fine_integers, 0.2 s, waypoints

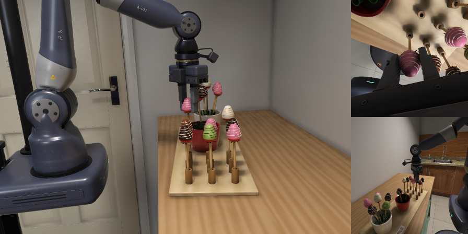R 432 -6 188, -1 0 -100, 56 -83 0, 32. Base. Camera 283 -774 371, 13 96 -26, 99 -15 -5
43192,-557,18788,-30005,-9216,76,3225,0,0,0

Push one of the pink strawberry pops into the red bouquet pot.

44206,548,23051,-30030,-9220,631,3009,-12,-14,0
